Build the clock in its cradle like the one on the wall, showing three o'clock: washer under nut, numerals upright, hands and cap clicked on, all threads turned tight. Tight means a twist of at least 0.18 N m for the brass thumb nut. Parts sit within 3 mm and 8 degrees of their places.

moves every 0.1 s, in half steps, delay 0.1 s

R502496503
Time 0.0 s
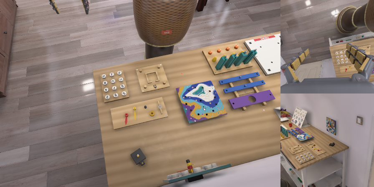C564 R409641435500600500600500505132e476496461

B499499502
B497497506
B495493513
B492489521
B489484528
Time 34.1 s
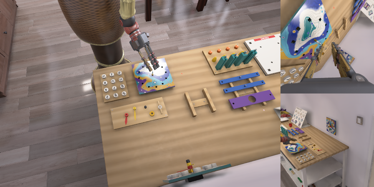C564 R508694388548560436571431488034e478551432

R524496394529468563500
R523494399533470558500
R519496416530474547500
R515496431527476538500
R509498437526476533500
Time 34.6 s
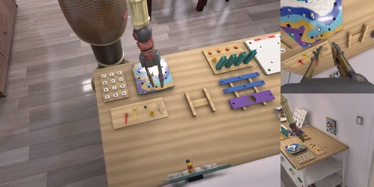C564 R513695363525590464596473499034e473536421

R512504426531472533500
R515516416536468534500
R515542424536468529500
R513564439529474522500
R505566468518484512500
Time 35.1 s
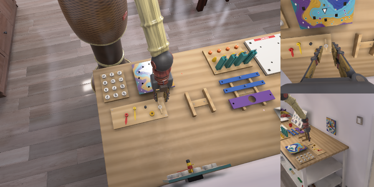C564 R517701343504600495598497520034e478548407

R500544488506492506500
R497520502
R497508507
hold
hold
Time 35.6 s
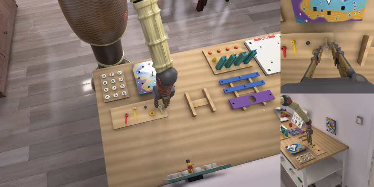C564 R518710340500600500597500525034e480563401

hold
hold
hold
hold
hold
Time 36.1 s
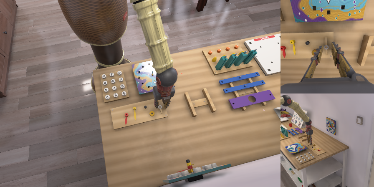C564 R518710340500600500597500525034e480563401

R499494506
R497494507
hold
R498496504
hold
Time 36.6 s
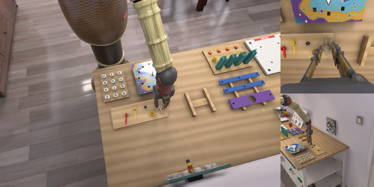C564 R518710340500600500597500525034e480563401

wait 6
R495502496
R495508492
R493516493
R496516498500500500477
R498512501
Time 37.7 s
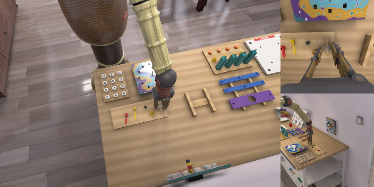C564 R517712339500600500597500525034e480565400

hold
Re510498489
Re508496487
R498496504
hold
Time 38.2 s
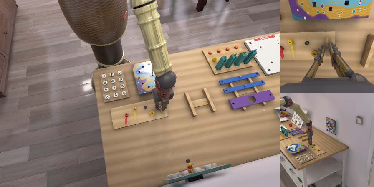C564 R517714339500600500597500525019e481566399

hold
R498494504500500500492
R498480504
R497460507
R495430522
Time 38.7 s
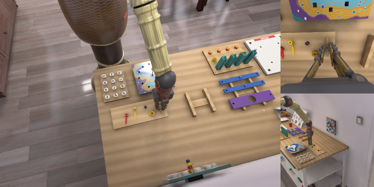C564 R517714339500600500597500525018e481565399

R490410547
R484404582
R476418611
R473448627
R472474633
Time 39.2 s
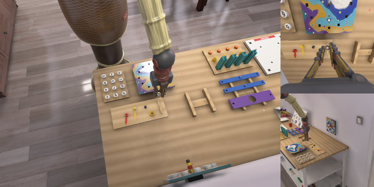C564 R514695353501600499597500525018e479542408

R473494632
R475500623
R479506600
R484512570
R492520539
